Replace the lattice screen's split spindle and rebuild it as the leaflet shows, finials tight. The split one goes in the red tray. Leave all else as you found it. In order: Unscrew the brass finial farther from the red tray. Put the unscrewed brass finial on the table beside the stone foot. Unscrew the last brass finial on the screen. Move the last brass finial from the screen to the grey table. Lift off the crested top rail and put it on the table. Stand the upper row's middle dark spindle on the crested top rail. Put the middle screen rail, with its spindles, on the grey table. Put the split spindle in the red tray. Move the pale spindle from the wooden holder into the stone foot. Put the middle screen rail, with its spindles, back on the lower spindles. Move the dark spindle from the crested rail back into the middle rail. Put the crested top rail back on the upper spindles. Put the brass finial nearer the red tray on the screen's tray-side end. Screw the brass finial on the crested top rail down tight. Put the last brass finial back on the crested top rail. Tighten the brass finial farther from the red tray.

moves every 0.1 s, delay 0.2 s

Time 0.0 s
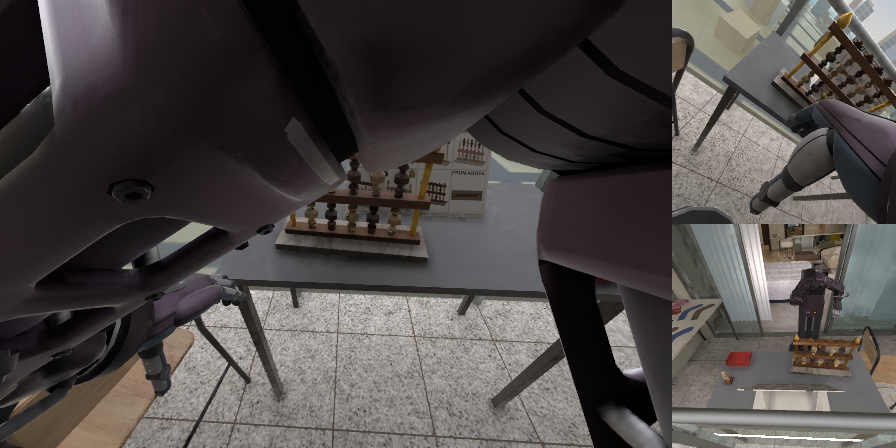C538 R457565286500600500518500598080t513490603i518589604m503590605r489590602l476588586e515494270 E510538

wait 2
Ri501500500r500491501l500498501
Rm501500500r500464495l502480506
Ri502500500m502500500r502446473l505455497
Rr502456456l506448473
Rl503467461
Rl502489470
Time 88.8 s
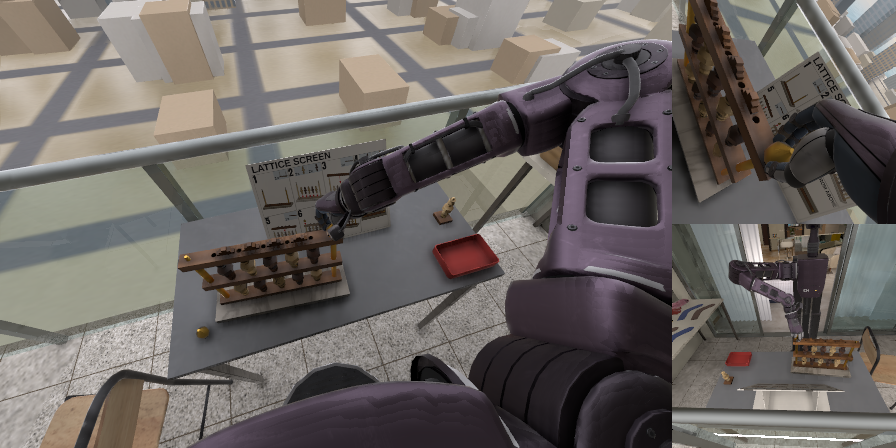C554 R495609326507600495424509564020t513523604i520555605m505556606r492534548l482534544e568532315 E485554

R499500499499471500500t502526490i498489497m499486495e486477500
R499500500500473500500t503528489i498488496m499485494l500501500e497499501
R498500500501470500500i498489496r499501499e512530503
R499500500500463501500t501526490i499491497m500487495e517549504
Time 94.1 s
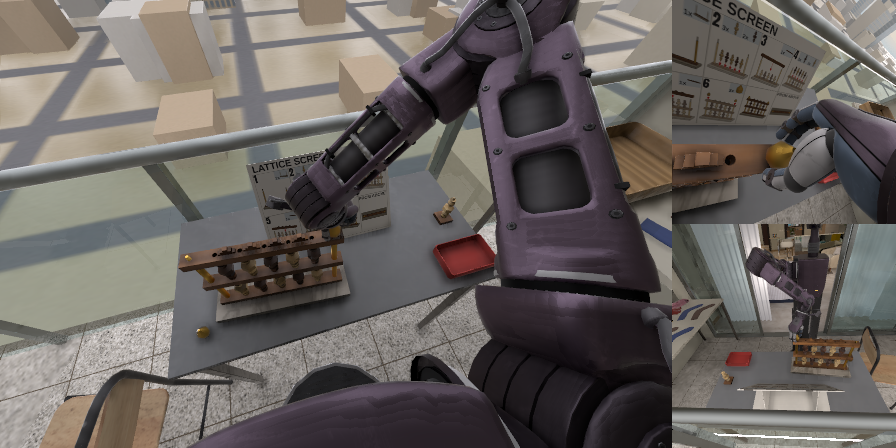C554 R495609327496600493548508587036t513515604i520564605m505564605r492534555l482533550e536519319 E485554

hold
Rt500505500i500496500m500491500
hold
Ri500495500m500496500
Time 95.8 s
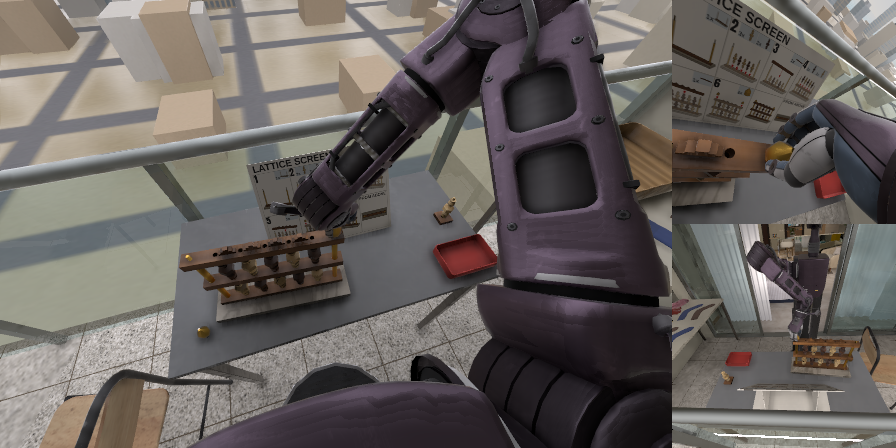C554 R495609327499600492519508598018t514524604i520554605m504556604r492534551l483533546e540517319 E485554

R500499499501442500500t501523491i498491497m499489496r500500498l500501498e559533486
R499500499500442500500t500519493i499493497m500491496r500501498
R499500499499447501500t499515495i499494498m500493497
R499499499500458501500l500501499
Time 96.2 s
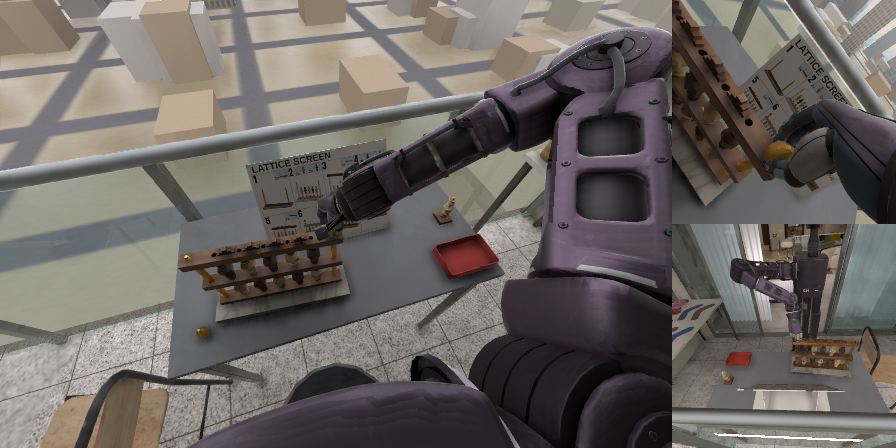C554 R495609327506600494439509579019t514524604i520555605m505557605r492534549l482534544e567532316 E485554

R499499499500468501500t499521492i498490497m500489496r500501499
R498499500500472500500t501530486i498485495m500485494e492489500
R498499501500473500500t502533484i498483494m500483493e506517502
R498499500500467500500t502535482m500483492r499501500e518542503
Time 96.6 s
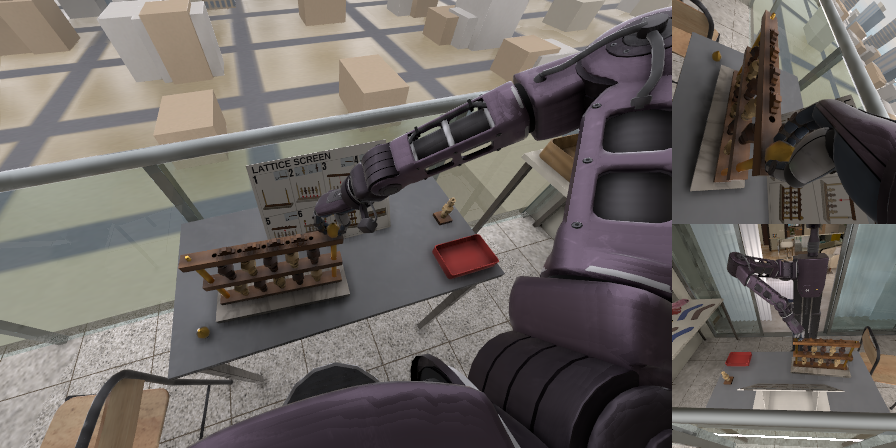C554 R495609326508600498404508526019t514524604i520556605m505557605r492535548l482535543e567524313 E485554

R499499500500459500500t502536481e513548505
R499499500499453500500t501532484i498487495m499485493
R499499499499447500500t501528487i498488496m499486494
R499499499500443500500t500524490i498490497m499488495e471513515
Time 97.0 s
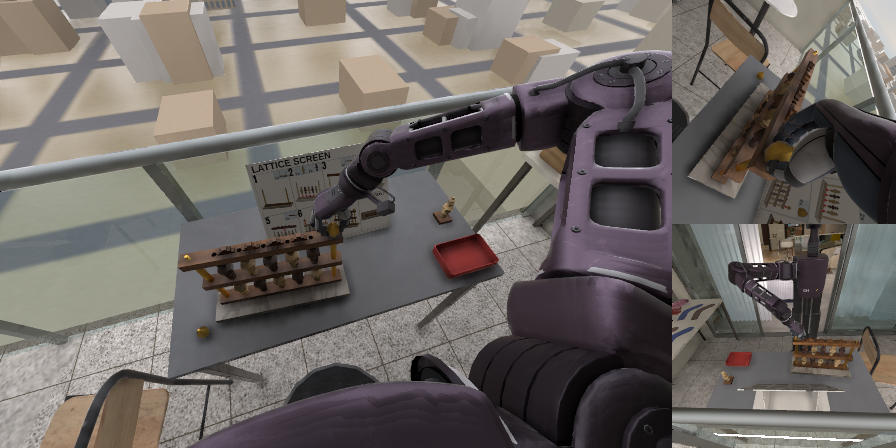C554 R495609327508600502401508487019t514524604i520554604m506557605r492536547l482535542e571537315 E485554

R498499499500441500500t500520492i498491497m500489496e465504515
R498499499500441500500t499518494i498492498m499490497e455490515
R498499498500441499500t499517494i498493498m499491497e450475511
R498499499500441499500t499519493i498492497m499490496e447470507
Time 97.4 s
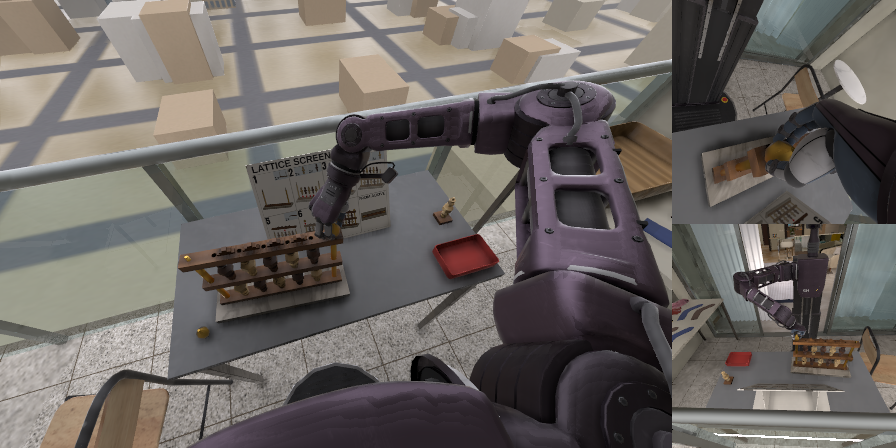C554 R496609327503600507447508416019t514524604i520555605m506557605r491536547l482535542e561543320 E485554

R498499499500441499500t500523492i499491497m500489496e446467501
R498499499500440499500t500528489i498488496m500487495e446467496
R498499498501441499500t501532485i498484495m500484493e454471492
R499499498501450499500t501533483i498484494e469481493
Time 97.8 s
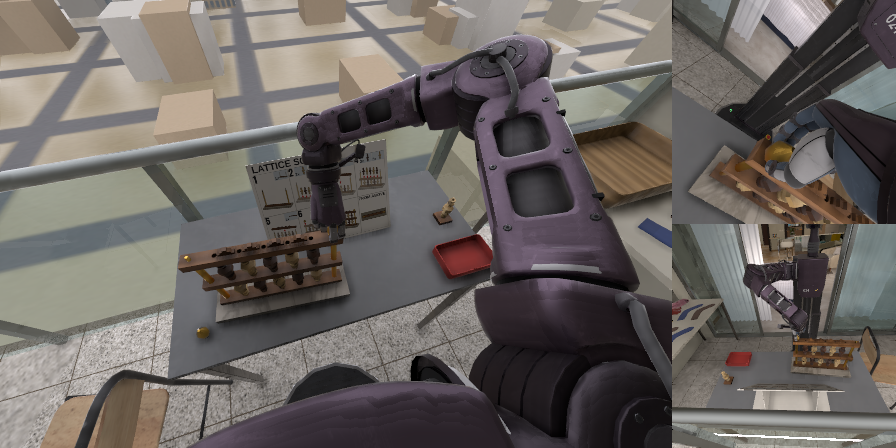C554 R496609327496600507528508404019t514524604i520555605m504557605r491536547l482535542e540532323 E485554

R499499498500471499500t500532484
Rt500530486i497486495m500484493
Rt500527488i497488496m500485494
R499499497501500499500t500524490i498490497m500487495
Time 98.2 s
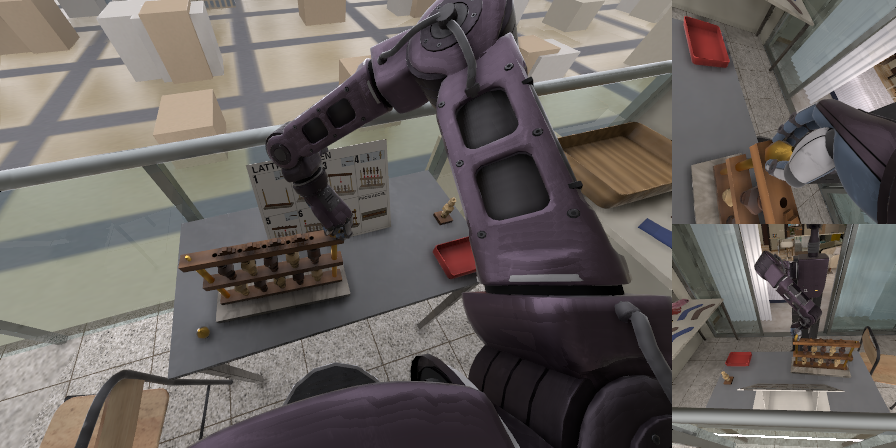C554 R496609327493600504582508443018t514525604i521554605m505557605r491536547l482535542e528524321 E485554

Rt500520492i499491497m499489495
Rt500518494i499493498m499490496
Rt500511497i499496499m500494498
Rt500502500i500499500m501499500
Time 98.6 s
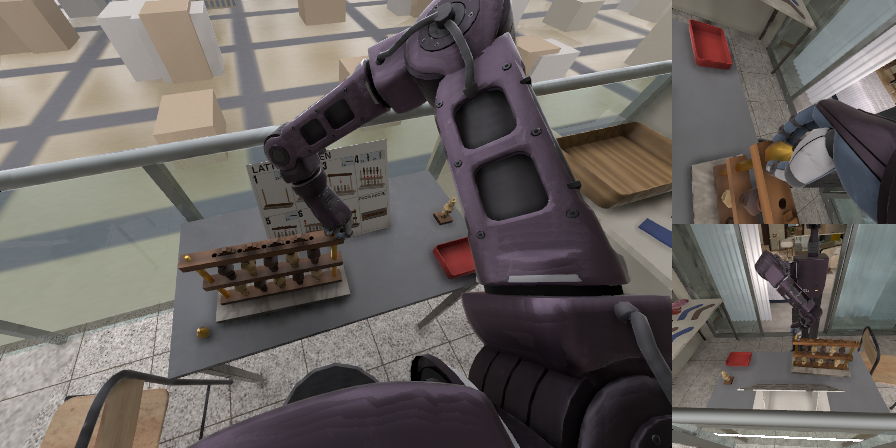C554 R496608327493600504582508444019t513524604i520555605m505557605r491536547l482535542e527524320 E485554

R499499498500501500500t500499500i500502500m501502500
R499499498500503500500t500497500i500504500m500504500
R499500498500513500500t500492500i500508500m500507500r500499501l500499501
R499500498500534500500t500492500i499509500m500506500r500499504e510503502
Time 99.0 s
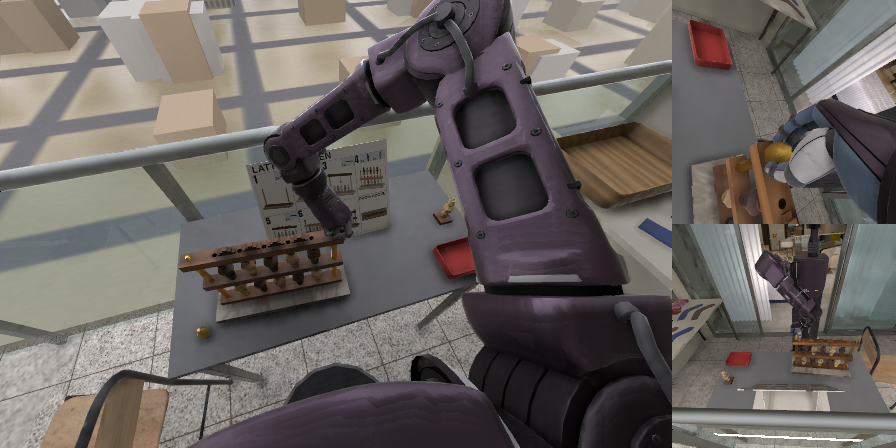C554 R496608327493600504582508443022t513522604i521556605m506558605r491536547l482535542e527524321 E485554

R500499498500551500500t500495500i499504500m500502500r500499503l500499503
R500499498500558499500r501498503e534512504
R499500498500560500500r500499504l501499505e547519503
R500500498500560500500e554524500
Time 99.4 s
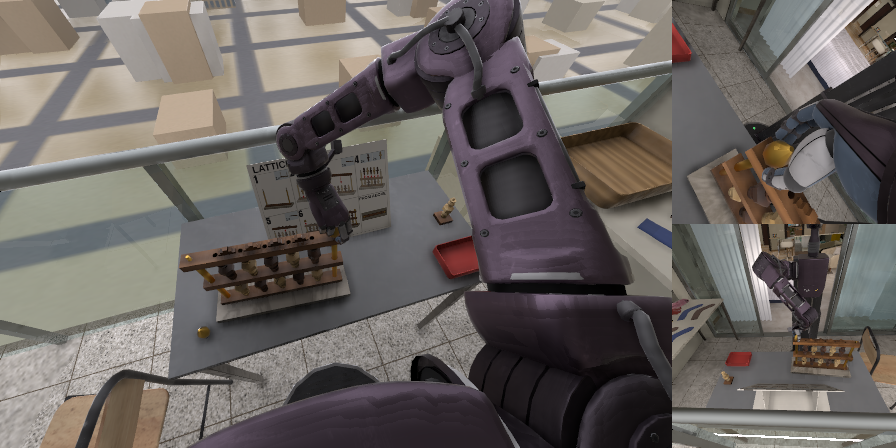C554 R496609327495600507550508414037t513515604i520564605m506565605r491535550l481534544e532525321 E485554

R499499498500560500500r500501503l500500503e559528495
R499499498500560500500r500500502e556524490
R499500499500559500500l500500501
R498500499500560500500e538498484
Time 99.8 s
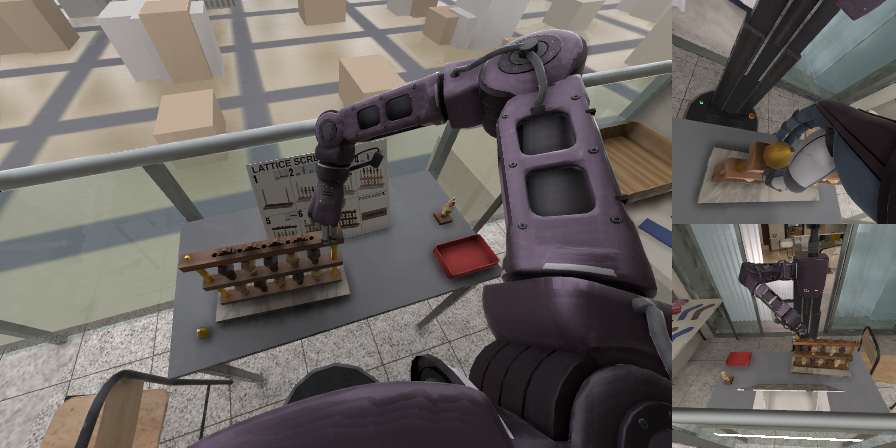C554 R496608327503600508465508407036t513514604i520563605m506564605r491534554l482533549e553534321 E485554

R497499499501556501500
R498498498501544501500
R498498498500535501500
R498500499500530500500e496475495
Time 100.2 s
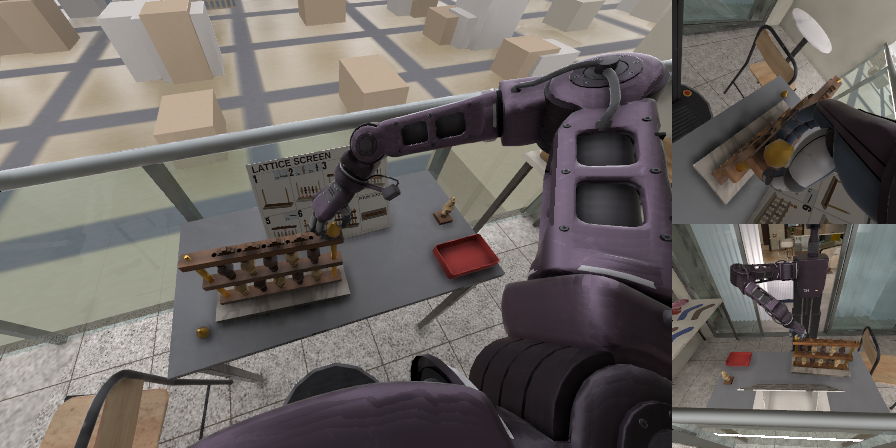C554 R495609327508600503407509464036t513514604i520563605m506564605r492534555l482533550e568534316 E485554

R499500499500529500500e494478496
R499500498500529500500e502494497
R499499498500528500500e513516498
R499500500500528500500e517530500
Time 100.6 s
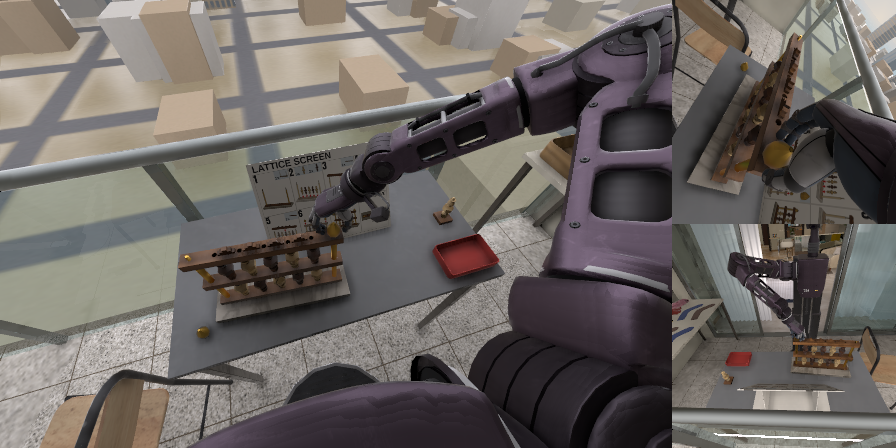C554 R495609327508600499401508510036t513514604i520563605m506564605r492534555l482533550e568525313 E485554

R499499501500527500500e516532500
R499499501501518500500
hold
hold
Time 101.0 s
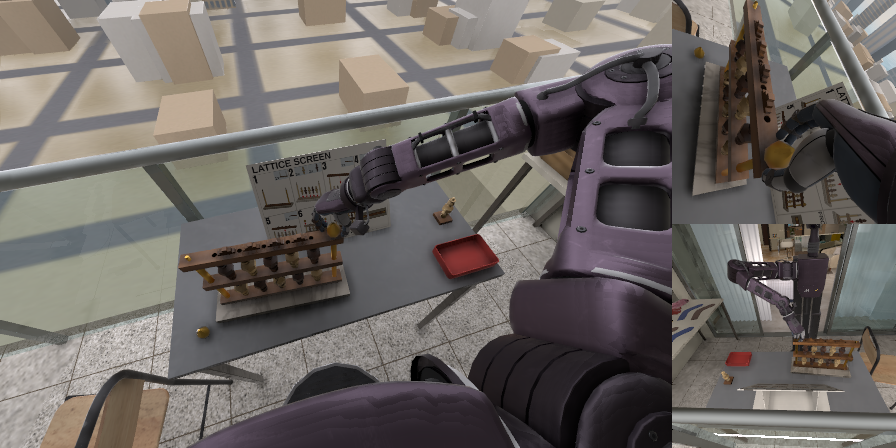C554 R495608327507600496413509548036t513514604i520563605m506564605r492534555l482533550e573534313 E485554

hold
hold
hold
R500500499
hold
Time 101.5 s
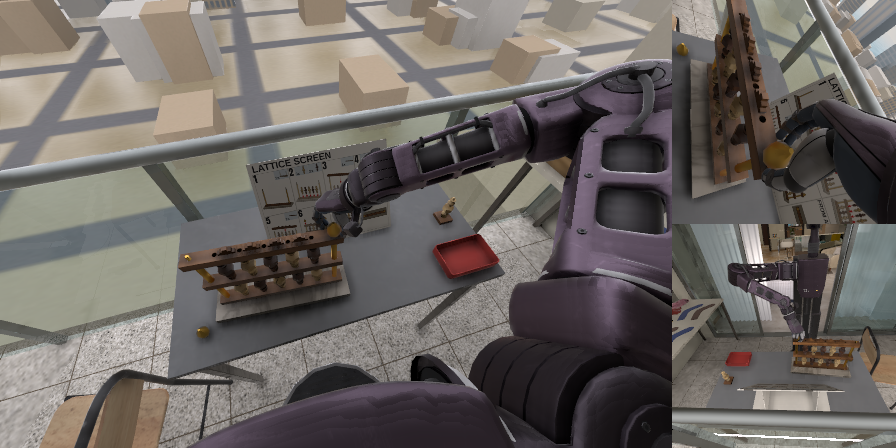C554 R495608327507600496416508553036t513514604i520563605m506564605r492534555l482533550e573536313 E485554

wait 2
Rt500505500i500496500m500495500
hold
Ri500496500m500495500
Rt500504500i500496500m500495500
Rm500496500
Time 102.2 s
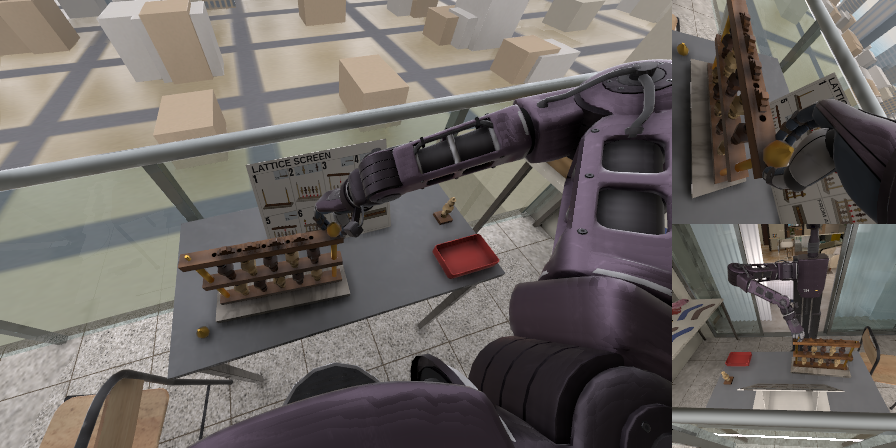C554 R495608327507600496416508553032t513517604i520562605m506561605r492534555l482533550e574536313 E485554

Rt500503500i500496500
Rt500509498m500495498
Rt503531488i498486496m499485493r500500498l501500499
Rt507546472i497477490m498476487l501500498
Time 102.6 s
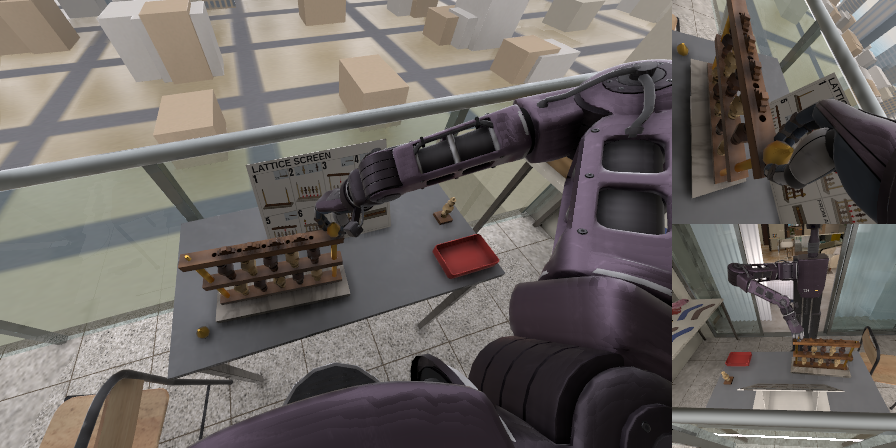C554 R495608327507600496416508553024t513520604i520557605m506557605r492534555l482533550e574536313 E485554

Rt505541477i497479491m499478489r500500497
R499500499500493500500t503532484i499483493m499481491l500500498
R499500499500479500500t502529487i500485494m500483492r500500498l500500498e497487499
R499500499499469500500r500500498
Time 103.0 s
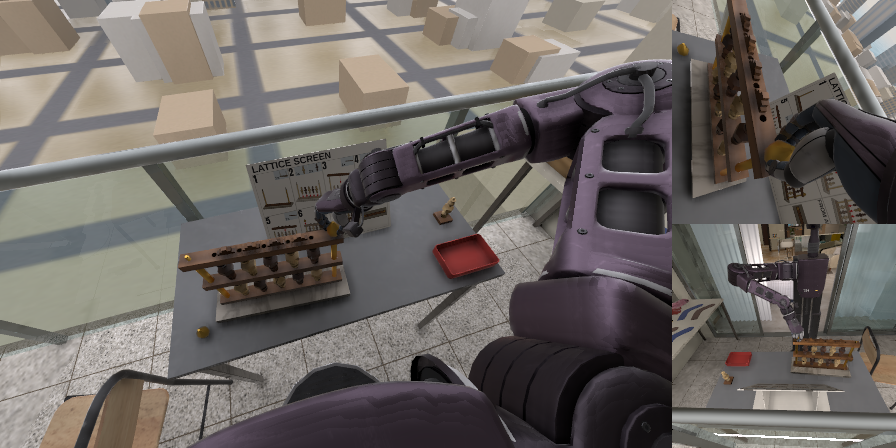C554 R495608327507600496415508552018t514524604i517556605m502555605r492534553l482533548e574536313 E485554

R499500499500466500500t500523491i499490497m500488495r500500498l500500498e494491501
R499500499500465501500t500521492i498491497m500489495r500500498e504516501
R499499498500464501500t500520493i498492498m500489496r500500498l500501498e509535502
R500499498500462500500t500518494i499493498m500490496r500501498e504536504
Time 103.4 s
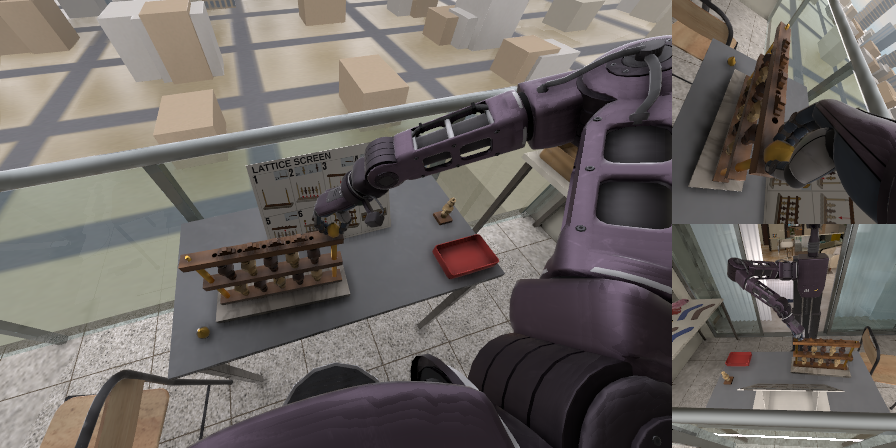C554 R495609327508600498402509518019t514523604i520555604m505556605r492533551l482533546e572531313 E485554

R500500499500455500500t501521493i499491498m499488496
R499500499500447500500t501523491i499489496m499487494r500501499l500501499
R499500499500442500500t502527489i498487496m499484493r500501499e468508516
R500500499500440500500i498488496l500501499e462497516
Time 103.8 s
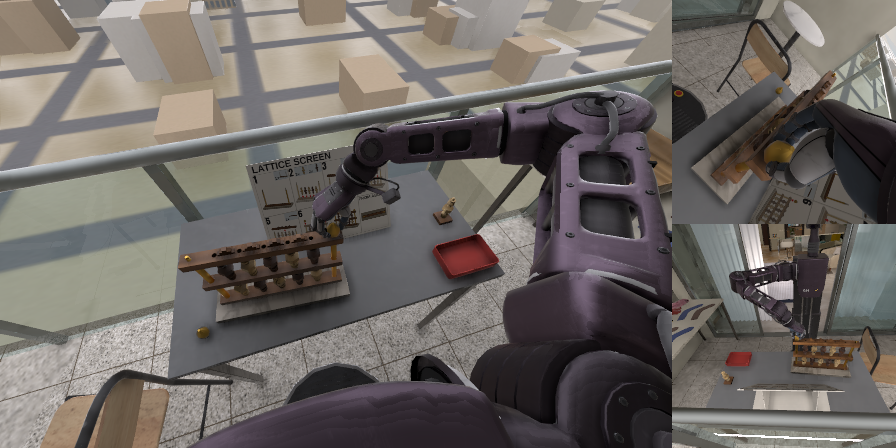C554 R495609327507600503412508454020t513523604i520555605m505556605r492534549l482534544e572544315 E485554

R499499499500441500500t503530487i498485495m499482492e456481514
R499499499501441500500t503531487r500501499e449469511
R499499499501442500500m500482493e446463506
R500499499501441499500t502530488i498487496m501484494e445462500
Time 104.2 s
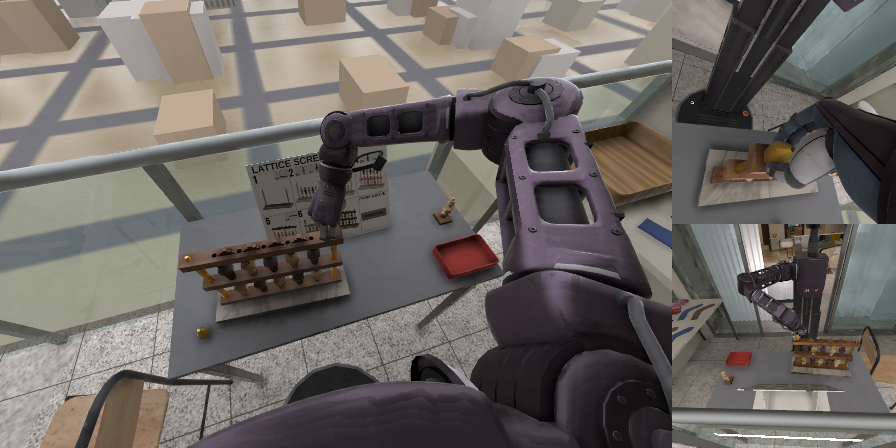C554 R495609327501600507478507403019t513523604i520554605m504555605r492535548l482535543e556543322 E485554

R500499500502441499500t501527490i498489497m501486495e448464495
R500499500502443499500t500522492i498491497m500488495e456470492
R500497500501462499500t499516495i499493498m500490496
R500495500501485499500t499512497i499495499m499492497e490488495
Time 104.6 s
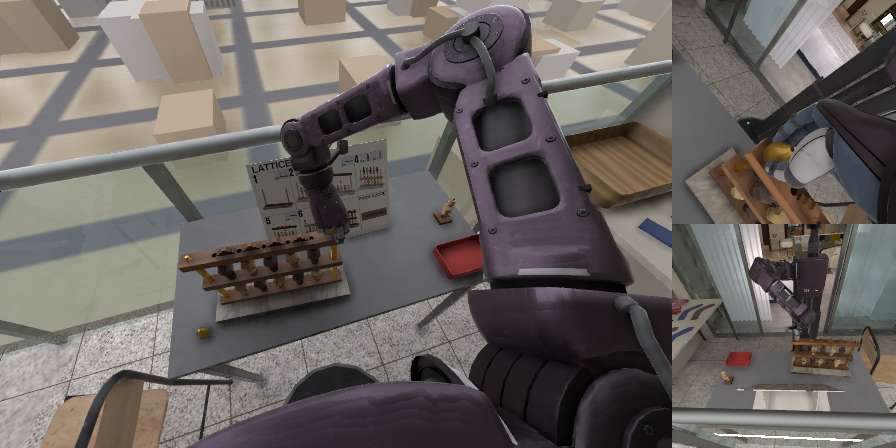C554 R496608327495600506558508419019t513523604i520555605m506556606r492536547l482535543e535529322 E485554

R500495500t498509498i499496499m499493498
R500497499t499508498i499497499m499494498
Rm500493497
Rt501509498
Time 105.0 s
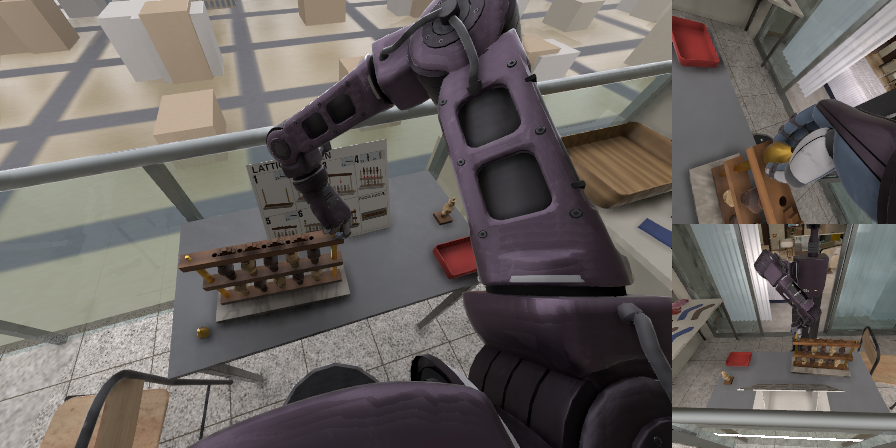C554 R496607327494600505575508435021t512522604i520555605m505556606r492536547l482535543e528523320 E485554

R499498499t501513497i499495499m500491497
R500492499500501500500t502518495i499493498m500489496e500492497
R500486498500504500500t501519494e501487495
R503485495500516500500t501518495e509488496
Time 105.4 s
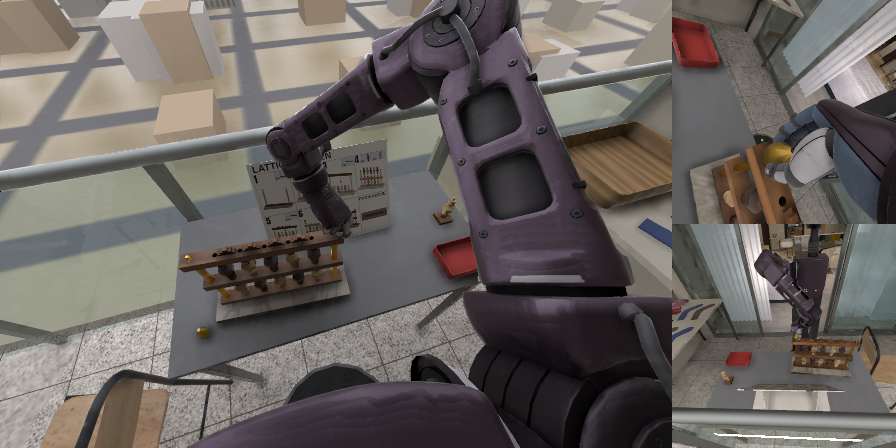C554 R496607327494600505575508434021t512522604i520555605m505556606r492536547l482535543e528523320 E485554

R508489491500529500500
R511493490500540500500t502519494i499492498m499488495e535502501
R512497489500546500500e546511502
R513498488499549500500e557516499
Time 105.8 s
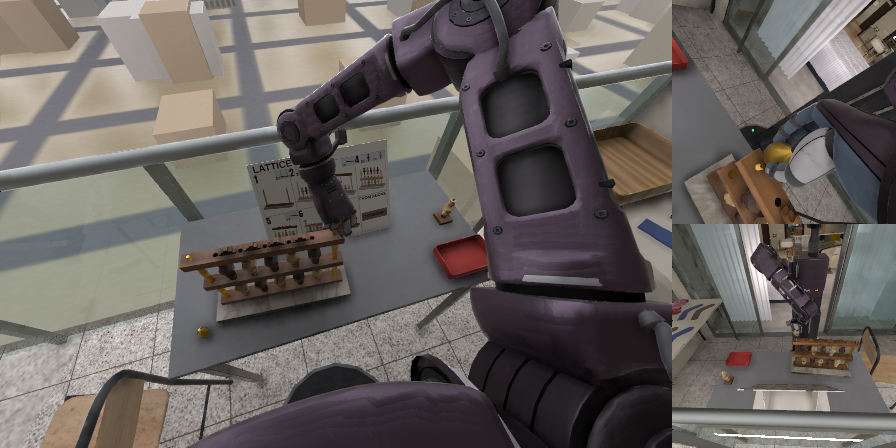C554 R498602325496600507553508415020t512522604i520555605m506556606r492536547l482535543e533518319 E485554

R513499488499550500500t502518495i499493498e562522495
R514501488499550500500t501516495i499494498m500489496e565530490
R515504488499549500500t501515496m500490496e565532483
R518508489500550500500e563529475
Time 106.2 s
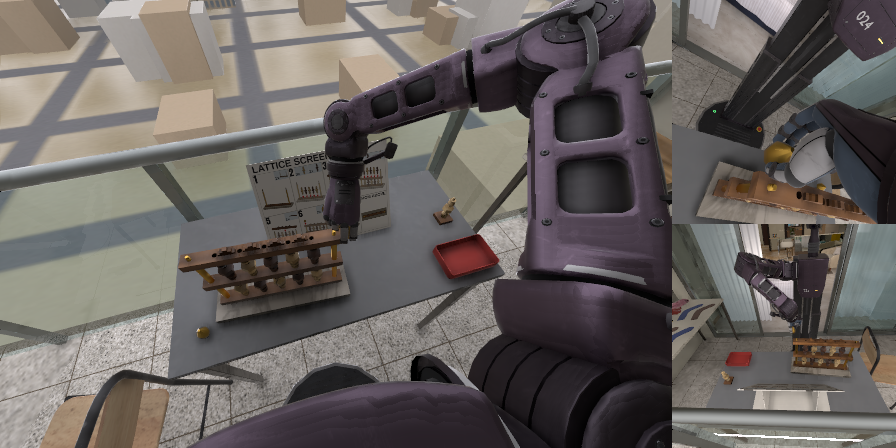C554 R504601321501600507484507402020t513522604i520555605m505556606r492536547l482535543e554524318 E485554

R520513490500550500500e558527469
R523521490499550500500e553526464
R526529491499549500500e548530460
R530539494500550500500e544534456
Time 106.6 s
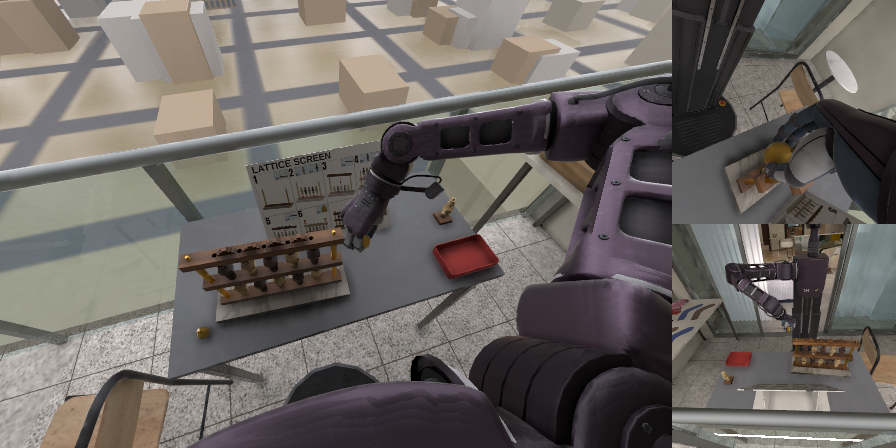C554 R511605317505600505428507431020t513522604i520554605m505556606r492536547l482535543e580537309 E485554

R532547497500549500500
R531551499500547500500
R528551502500546500500e516523471
R525550505500543500500e510526478
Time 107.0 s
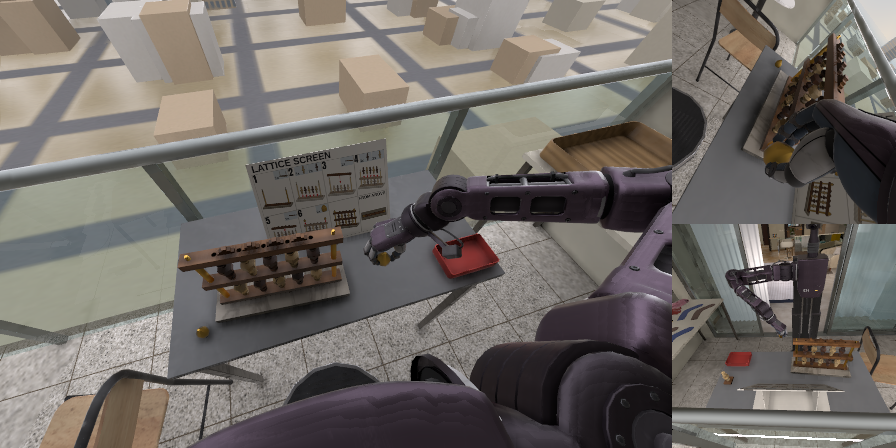C554 R525623315507600500400507504020t513522604i520554605m505556606r492536547l482535543e597549292 E485554

R523547507501540500500
R521546509501540499500
R519548511501542499500
R520551512501543500500
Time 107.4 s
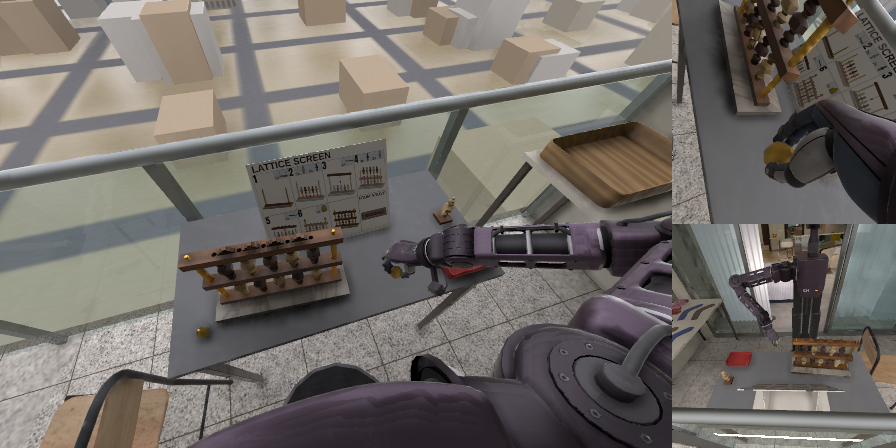C554 R536644317505600496421506561020t513522604i520554605m505556606r492536547l482535543e602559283 E485554

R518551511501540500500
R514546509501533500500
R508537506501521499500
R503526503
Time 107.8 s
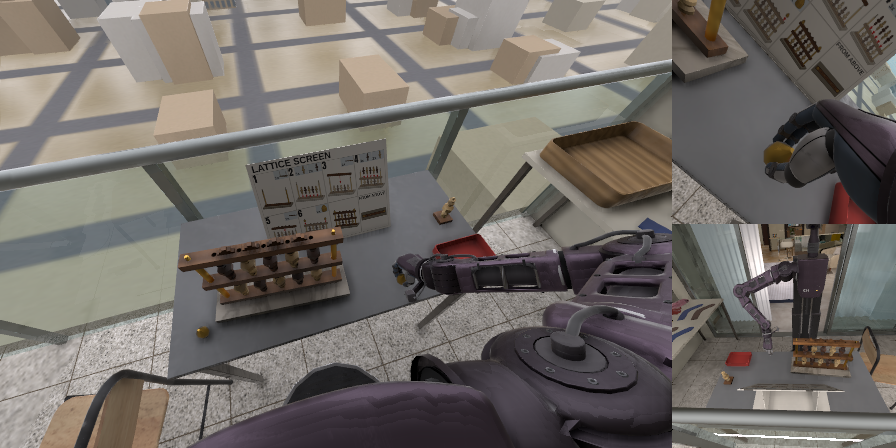C554 R544664321501600493467507594020t513522604i520554605m505556606r492536547l482535543e598571285 E485554

R499514501501502499500
R499505499
hold
R499500500
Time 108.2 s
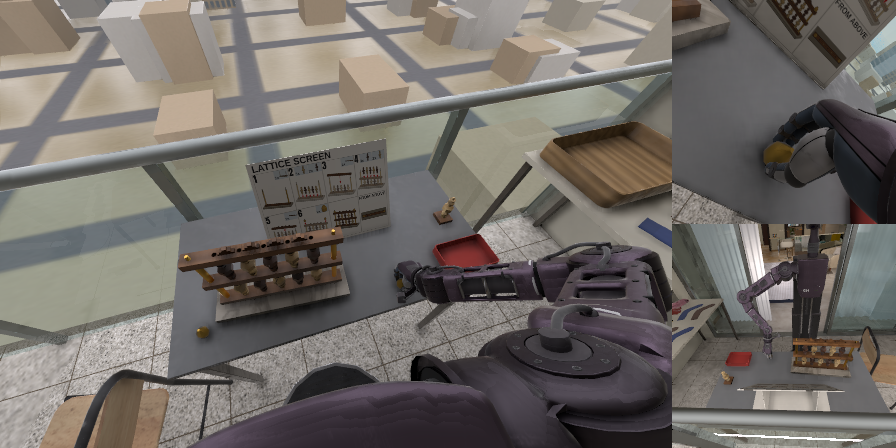C554 R545674322501600494479506598020t513522604i520554605m505556606r492536547l482535543e594580285 E485554

Rt501513497i499495499m500492497
Rt500505499i499498500m500497499
Rt500499500i500501500m500501500
Rt500497500i500503500m500503500
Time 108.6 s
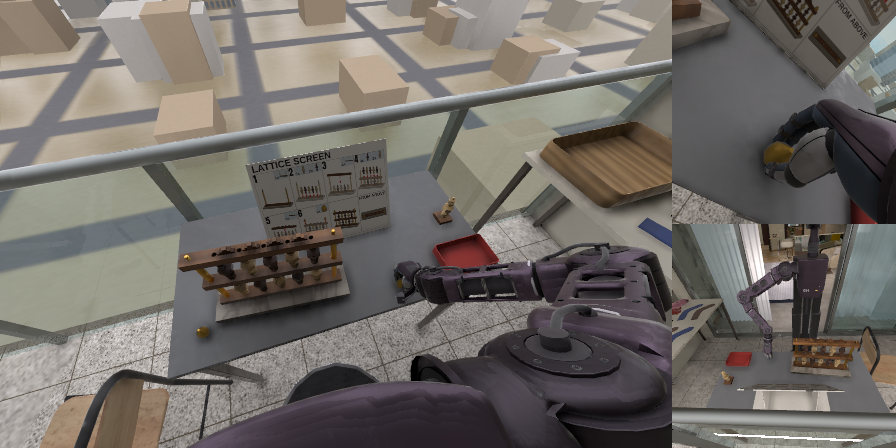C554 R545674323501600494479506598021t513522605i520555605m505556606r492536547l482535543e594580285 E485554

Rt500496500i500505500m500505500
Rt500491500i500510500m500510500r500498502l500500502
Rt500493500i500508500m500508500r500498505l500498504
Rt500496500r500498505l501497504
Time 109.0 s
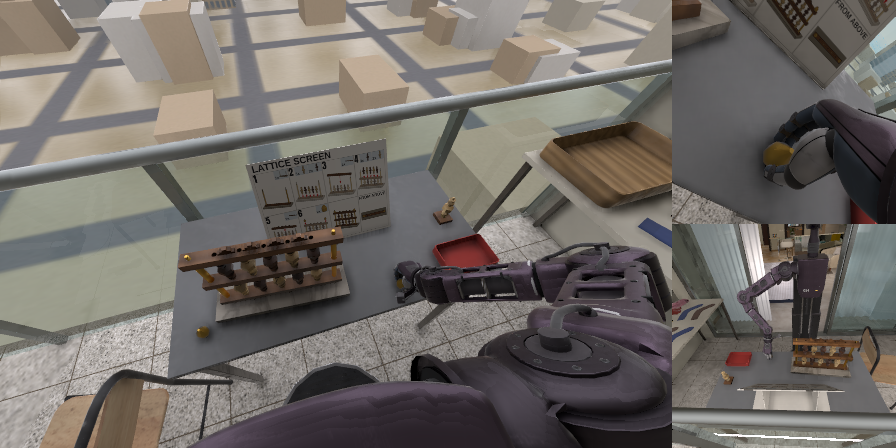C554 R545674323501600494479506598028t513518605i520559605m505560606r492536547l482535543e594580285 E485554

Rm500501500r500500503l501498504
Rr500500502l500500502
Rr500500502l500500502
hold
Rr500500502
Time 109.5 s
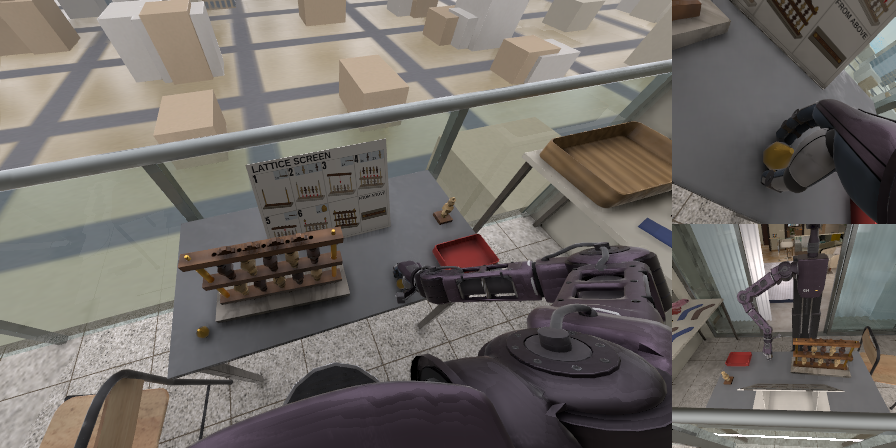C554 R545674323501600494479506598041t512512605i520565605m505566606r492534553l482533548e594580285 E485554

Rl500500501
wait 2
R499488500
R499475500
R499461500
R500452499
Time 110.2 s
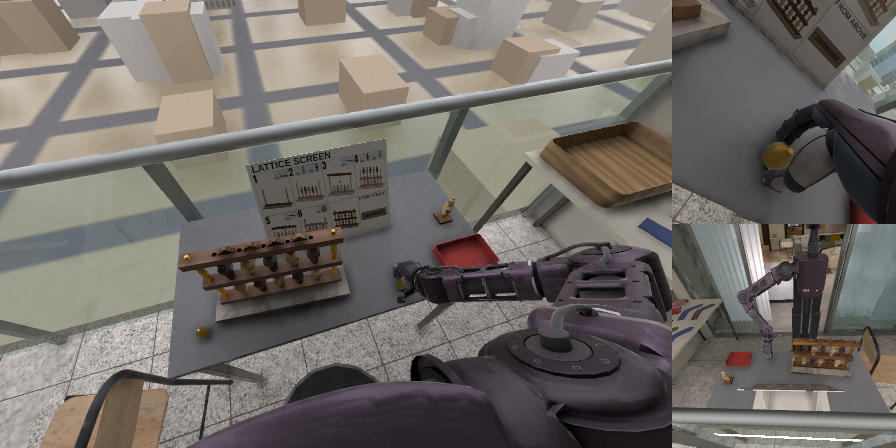C554 R546672323501600494480506598040t512512605i520565605m505566606r492534555l482533550e595579285 E485554

R499445499
R499442500
R499442500
R499444499
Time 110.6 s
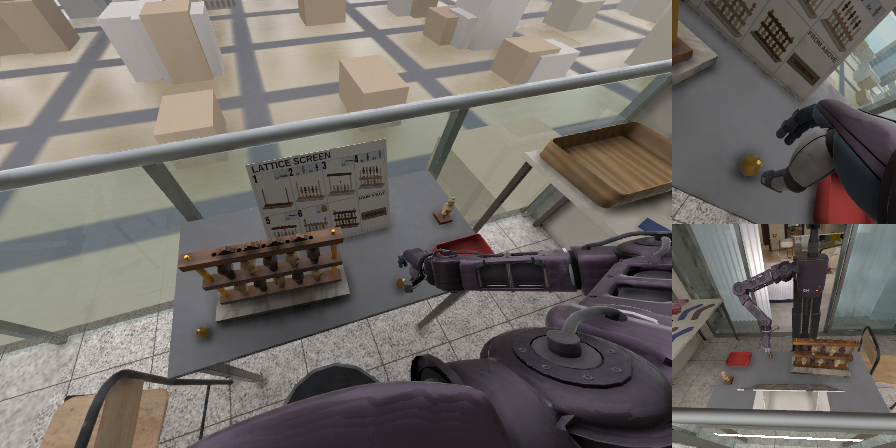C554 R546653323501600495480505598040t512513605i520565605m505566606r492534555l482533550e601568282 E485554

R498456499
R499468500
R499483500
hold
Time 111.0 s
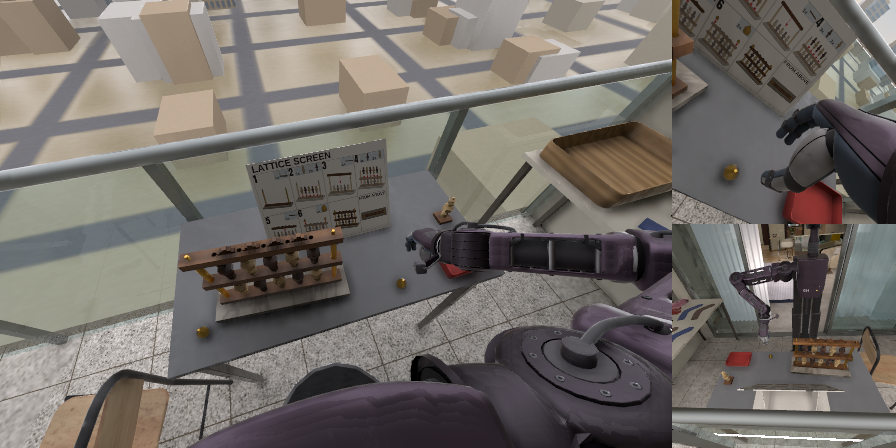C554 R546631323501600495480505598040t512513605i520565605m505566606r492534555l482533550e606557276 E485554

hold
hold
hold
hold
R498500501
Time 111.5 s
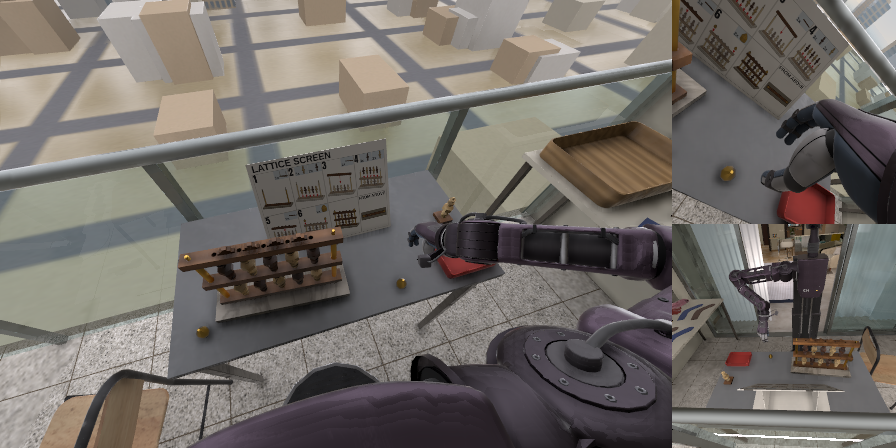C554 R546626323501600494479506598040t512513605i520565605m505566606r492534555l482533550e606555275 E485554

hold
R499499501
hold
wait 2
R499504500e500503500
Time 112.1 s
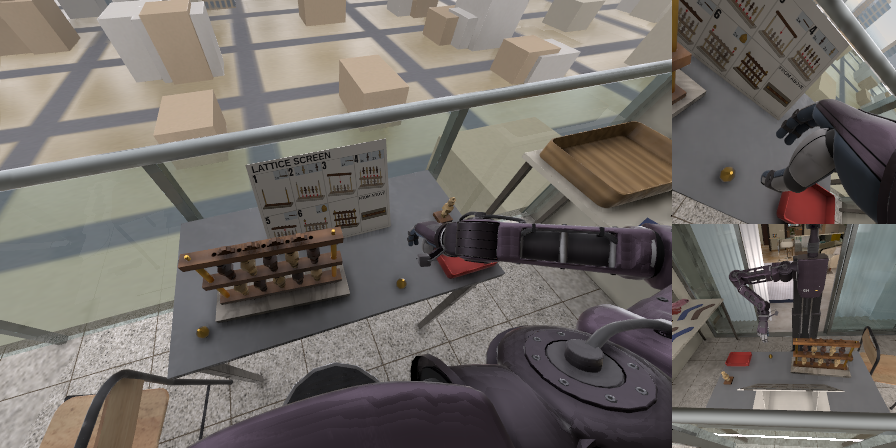C554 R545626323501600494479506598040t512513605i520565605m505566606r492534555l482533550e606555275 E485554

R499512500e500510500
R499519500e500517501
R499525499e500521501
R499525499e500522501
R498523500e500522500
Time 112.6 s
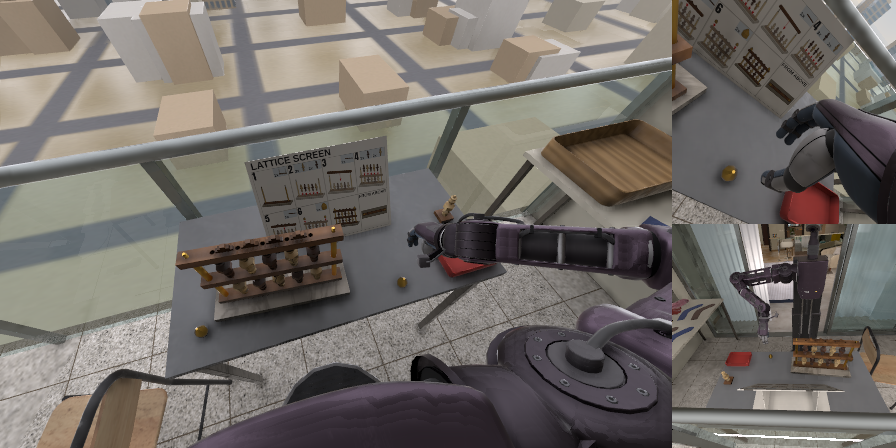C554 R546627323501600494479506598040t512513605i520565605m505566606r492534555l482533550e606555276 E485554

R498521500e500522499
R499521499e500521499
R499519500e501519499
R499519500e500519499
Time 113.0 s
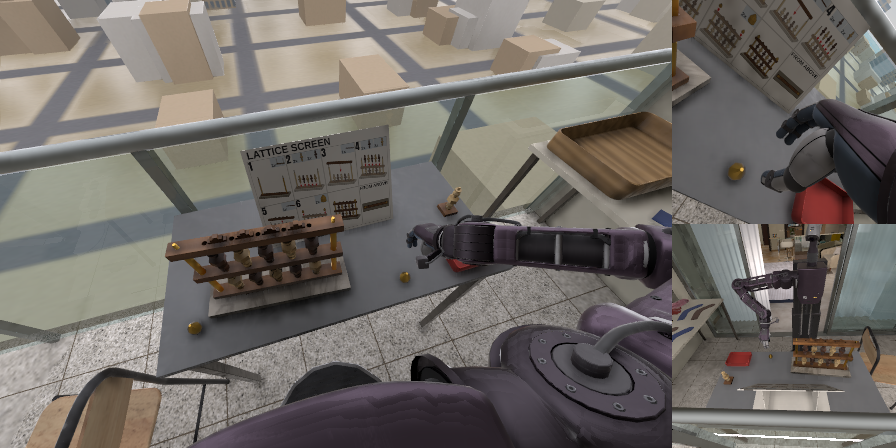C554 R545629323501600494479506598040t512513605i520565605m505566606r492534555l482533550e606557276 E485554

R499518500e501518499
R499513499e501516497
R499505500e501510497
hold
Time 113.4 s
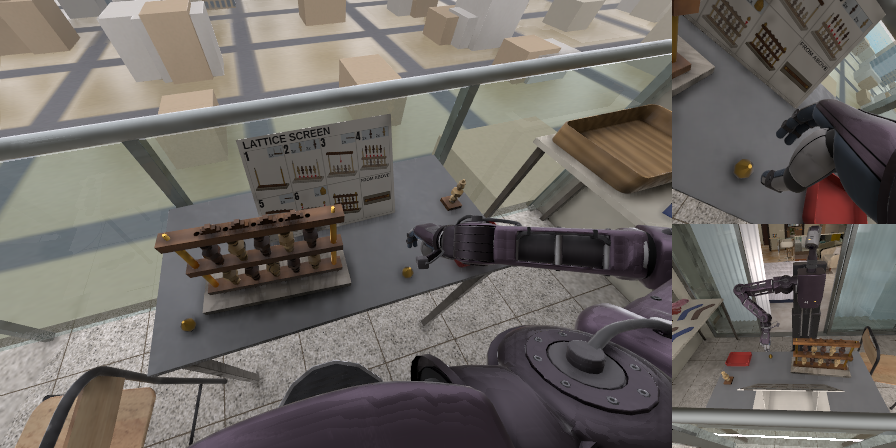C554 R545629323501600494479506598040t512513605i520565605m505566606r492534555l482533550e606556276 E485554

hold
hold
hold
R495490503500499500500
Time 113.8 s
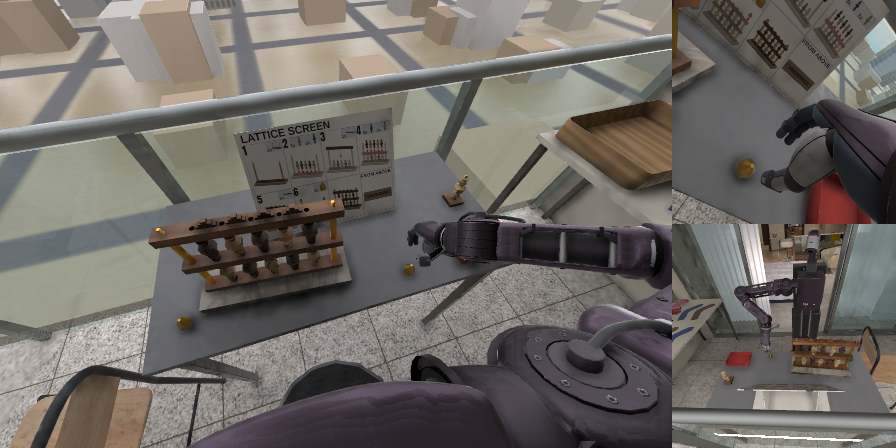C554 R545626323501600494479506598040t512513605i520565605m505566606r492534555l482533550e606555275 E485554

R489477506500497500500
R482463510501496500500
R476454513501495500500
R469450512501495500500
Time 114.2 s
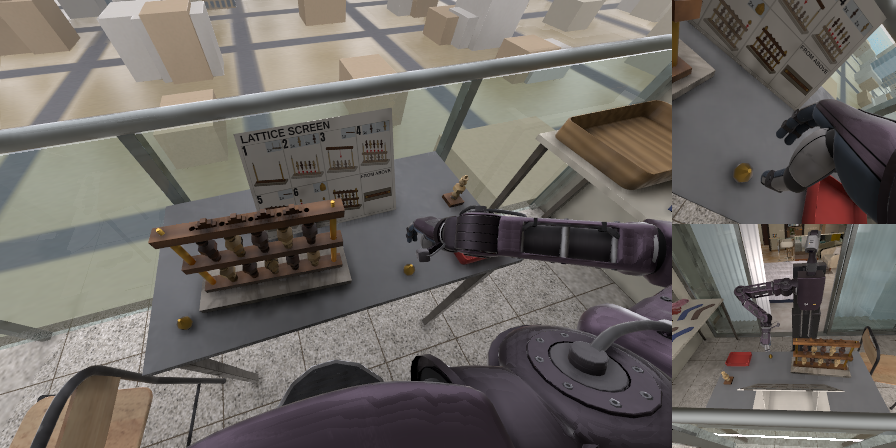C554 R544624324501600494478506597040t512513605i520565605m505566606r492534555l482533550e606554276 E485554

R463451510501495500500e484501532
R457455506501496500500e477498541
R454460503500496500500e471490545
R455466501500497501500e470477542
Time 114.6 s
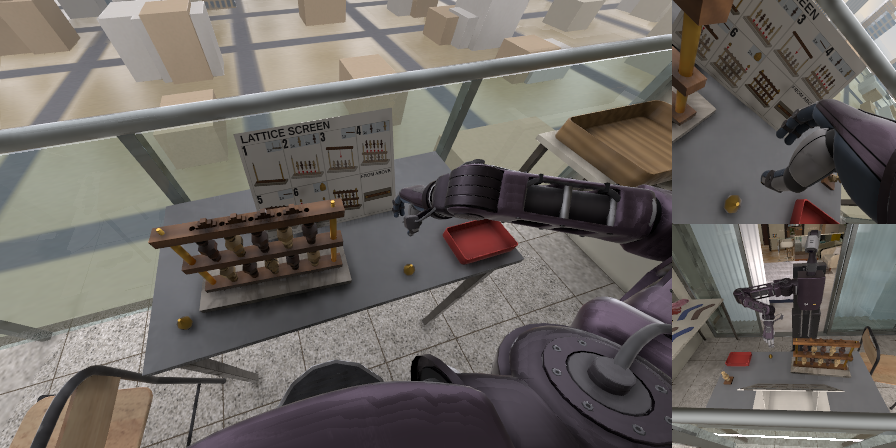C554 R533605329501600496472504596040t512513605i520565605m505566606r492534555l482533550e602555285 E485554

R459472499500498500500
R458474497501498500500
R453474496501498500500e459452528
R446473495501497501500e451444523
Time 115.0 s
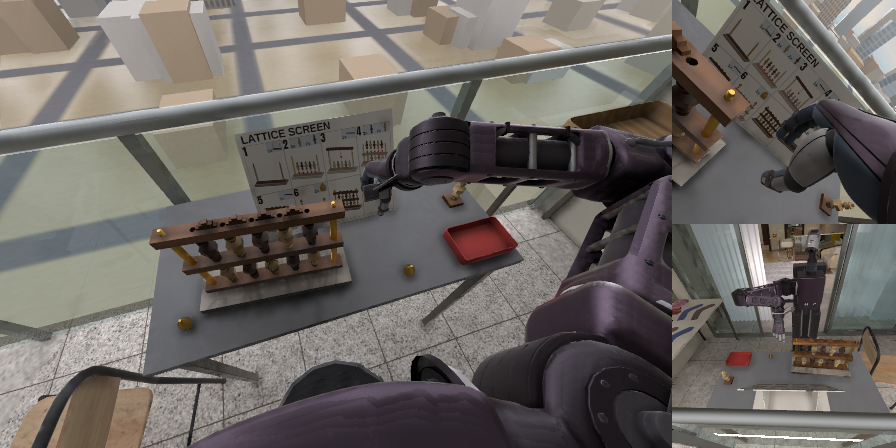C554 R513588330501600497467503594040t512513605i520565605m505566606r492534555l482533550e589547303 E485554

R442475493500497501500e445443516
R441480490500496500500e440444508
R440488488501496500500e436448501
R441498485502495501500e437465500
